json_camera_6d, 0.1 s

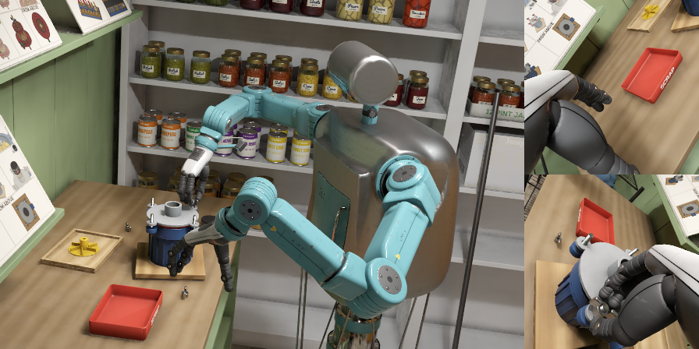R -185 65 1884, -9 93 35, -54 24 -80, 23, tips 16 27 124, 24 65 125, 6 63 125. L -117 200 1368, -9 93 35, 89 24 -39, 96, tips 15 12 123, 21 -106 124, 4 -106 125. Base. Camera 1760, 9 -93 -35
{"right": {"position": [-0.185, 0.065, 1.884], "rotation": [0.834, 0.264, -0.485, -0.544, 0.243, -0.803], "gripper": 0.023, "thumb": [0.016, 0.027, 0.124], "index": [0.024, 0.065, 0.125], "middle": [0.006, 0.063, 0.125]}, "left": {"position": [-0.117, 0.200, 1.368], "rotation": [0.447, -0.273, 0.852, 0.890, 0.236, -0.391], "gripper": 0.096, "thumb": [0.015, 0.012, 0.123], "index": [0.021, -0.106, 0.124], "middle": [0.004, -0.106, 0.125]}, "base": [0.000, 0.000, 0.000]}

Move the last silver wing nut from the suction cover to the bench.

{"right": {"position": [-0.184, 0.070, 1.886], "rotation": [0.833, 0.264, -0.486, -0.545, 0.242, -0.803], "gripper": 0.016, "thumb": [0.015, 0.030, 0.124], "index": [0.024, 0.061, 0.125], "middle": [0.006, 0.058, 0.125]}, "left": {"position": [-0.116, 0.200, 1.368], "rotation": [0.447, -0.272, 0.852, 0.890, 0.236, -0.391], "gripper": 0.096, "thumb": [0.015, 0.012, 0.123], "index": [0.021, -0.106, 0.124], "middle": [0.004, -0.106, 0.125]}, "base": [0.000, 0.000, 0.000]}
